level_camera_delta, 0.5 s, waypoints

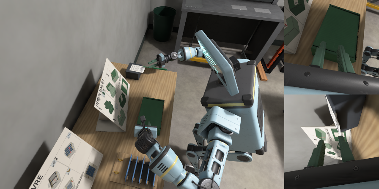R 83 878 1075, -91 13 -40, 16 99 -5, 30. L 39 822 496, 4 57 82, 100 2 -7, 25. Base. Camera 1833, 2 76 65, 100 -2 0

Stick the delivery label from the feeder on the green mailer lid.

R468522484500500500500 L500500499501500501500 B501500500
